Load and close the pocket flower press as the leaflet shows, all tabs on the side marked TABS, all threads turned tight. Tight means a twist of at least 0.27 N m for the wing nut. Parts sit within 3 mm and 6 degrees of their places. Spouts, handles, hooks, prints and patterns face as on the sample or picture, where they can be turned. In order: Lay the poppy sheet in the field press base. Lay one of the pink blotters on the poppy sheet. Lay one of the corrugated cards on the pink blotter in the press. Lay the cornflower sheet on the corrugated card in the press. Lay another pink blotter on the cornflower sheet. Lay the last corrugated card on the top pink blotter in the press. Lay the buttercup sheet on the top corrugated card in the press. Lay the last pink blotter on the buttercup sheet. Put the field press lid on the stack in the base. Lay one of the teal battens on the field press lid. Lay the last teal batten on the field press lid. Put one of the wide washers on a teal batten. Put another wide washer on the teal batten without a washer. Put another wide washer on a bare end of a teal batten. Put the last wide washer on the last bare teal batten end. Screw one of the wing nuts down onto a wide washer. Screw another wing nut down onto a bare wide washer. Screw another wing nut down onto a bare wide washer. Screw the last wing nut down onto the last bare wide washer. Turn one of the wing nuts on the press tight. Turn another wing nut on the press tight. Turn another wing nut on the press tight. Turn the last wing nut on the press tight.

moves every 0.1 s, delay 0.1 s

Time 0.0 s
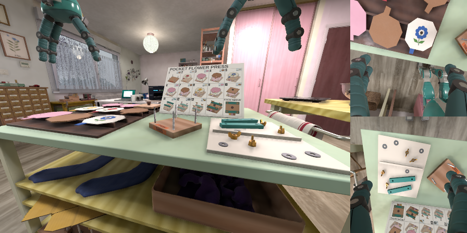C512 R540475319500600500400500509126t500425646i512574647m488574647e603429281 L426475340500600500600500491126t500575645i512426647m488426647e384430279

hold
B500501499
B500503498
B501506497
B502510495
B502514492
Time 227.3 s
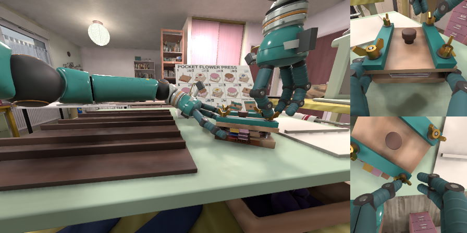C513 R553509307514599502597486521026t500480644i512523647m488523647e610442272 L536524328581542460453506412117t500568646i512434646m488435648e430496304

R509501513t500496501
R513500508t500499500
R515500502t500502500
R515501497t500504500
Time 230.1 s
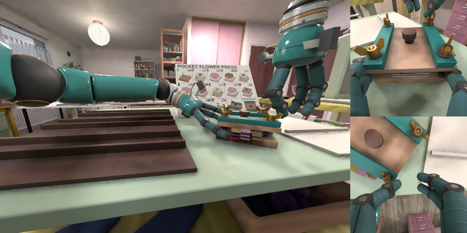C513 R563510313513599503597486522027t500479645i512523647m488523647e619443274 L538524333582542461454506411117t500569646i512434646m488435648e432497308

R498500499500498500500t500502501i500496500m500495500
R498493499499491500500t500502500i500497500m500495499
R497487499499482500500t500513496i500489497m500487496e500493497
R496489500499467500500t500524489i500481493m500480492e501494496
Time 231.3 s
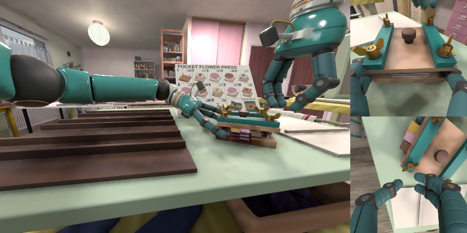C513 R557505306501600510479491597020t500481645i512518646m488518647e620444262 L536524328581542460453506412117t500569646i512434646m488435648e429496304

R497501501498447500500
R496500501499448500500e499502502
R495500501500447500500e498501503
R495500501500447499500e497504506
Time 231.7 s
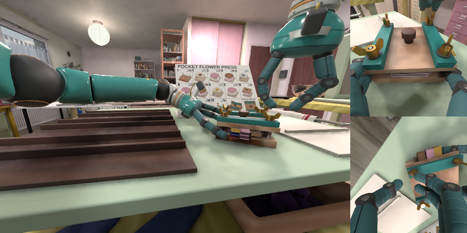C513 R558506313495600505414493551020t500481645i512518646m488518647e624446269 L538525334582542461455507411117t500568646i512433646m488435648e432497308

R496500501500447499500e496504507
R496501500500447499500e497504506
R496500500501447499500e496505507
R496500501502448499500e495503507
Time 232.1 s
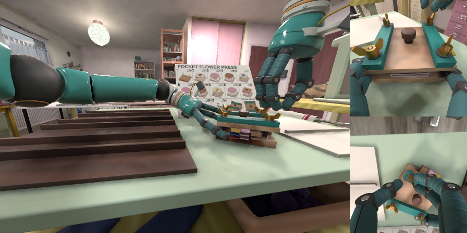C513 R554506306494600501403494475020t500481645i512518646m488518647e619447264 L536524328581542460453507412117t500568646i512433646m488435648e429496304

R497500501502448499500e496503506 Lt500470504i500510503m500532503
R497501500502447499500
R496501500501447499500
R496500500502448498500e495503507 Lt500467503i500511502m500533502
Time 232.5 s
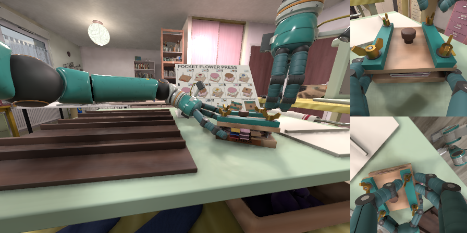C513 R554506313496600499452497412020t500481645i512518646m488518647e621450274 L538525334582542462455507411118t500569646i512433646m488435648e432497308

R497500501502448499500e495499505 Lt500465503i500513503m500535503
R496500500502448499500 Lt500464503i500514503
R496500500501450499500 Lm500536502
R497500500501460499500
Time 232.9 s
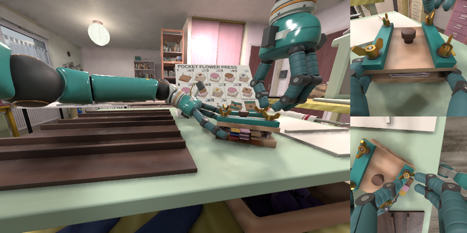C513 R553506313499600499529500404020t500481645i512518646m488518647e619451277 L538525334582542462455507411117t500568646i512433646m488435648e432497308

R498500500501472500500 Li500513503
R498500500501485500500
R499501500500495500500
hold
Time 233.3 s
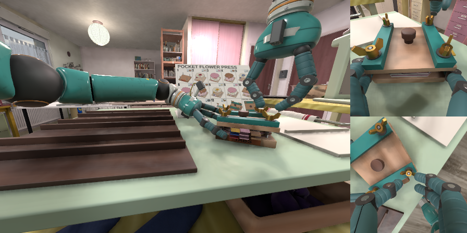C513 R552506313500600500561500420020t500481645i512518646m488518647e618452278 L538525334582542462455507411117t500568646i512433646m488435648e432497308

hold
R502501501500492500500 Lt500466503
R504502501500485499500
R503506501501488499500
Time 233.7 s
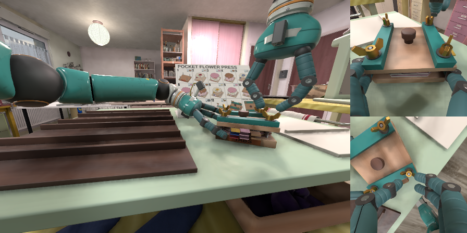C513 R552506313500600500567500426020t500481645i512518646m488518647e618453278 L538525334582542462455507411117t500568646i512433646m488435648e432497308

R501510500501494500500e502500498
R501511499500497500500e501501499
R501510500
R500507500
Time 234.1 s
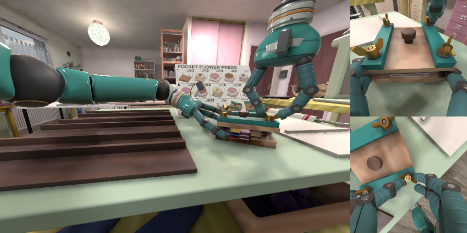C513 R551510306501600500572500431020t500481645i512518646m488518647e616453270 L536524328581542460453507412117t500568646i512433646m488435648e429496304

hold
hold
hold
R500500501500502500500t500505500i500496500m500495500
R499500501500504500500
